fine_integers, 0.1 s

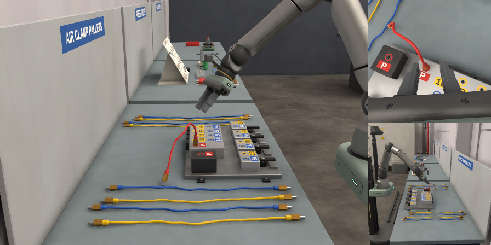R 573 -156 185, 58 30 -76, 47 -88 0, 32. Base. Camera 587 1189 552, 3 -95 -30, -100 -3 -2
57287,-15649,18459,-27197,-6776,-10077,3174,0,0,0

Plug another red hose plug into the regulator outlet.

58271,-14572,20406,-29099,-3652,-9164,3174,-6,-1,-1
